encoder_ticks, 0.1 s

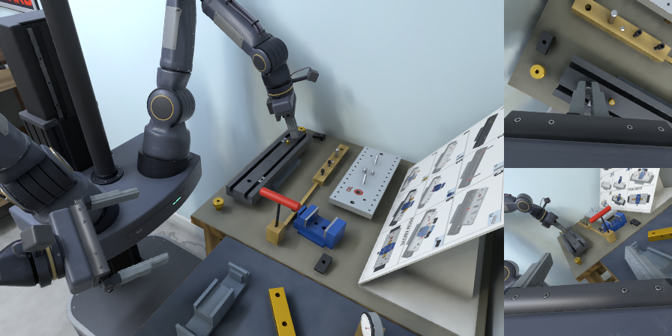R joints 14 9 -20 116 63 85 71, 395 -207 150, 34 93 -17, 83 -38 -40, 110. L joints 17 -1 13 118 -37 46 39, 403 317 62, 32 15 -94, 40 -92 -1, 8. Torso joints 404. Base. Camera 729 -433 547, -42 68 -60, 84 54 2
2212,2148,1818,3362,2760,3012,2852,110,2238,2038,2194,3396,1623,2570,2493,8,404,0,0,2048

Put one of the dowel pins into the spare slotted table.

2212,2150,1818,3363,2760,3012,2850,110,2239,2039,2193,3397,1623,2568,2492,24,405,0,0,2048
